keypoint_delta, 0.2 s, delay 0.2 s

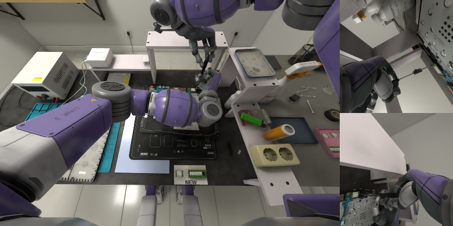R 135 297 377, 38 82 -42, 75 -2 66, 21, tips 15 29 125, 23 65 125, 6 65 125, -10 40 66. L 135 363 386, -43 11 89, -89 9 -44, 0, tips 17 -38 105, 19 -55 109, 7 -44 63, -10 -43 56. Base. Head 0 63. Camera 502, 0 89 46, 100 0 0

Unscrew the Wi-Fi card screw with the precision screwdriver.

R525498515446502489454503458t500500500m500499500r500500500 L500502500500501500500501500t506475482i508528473m500500500r500500500 B500500500 E500499
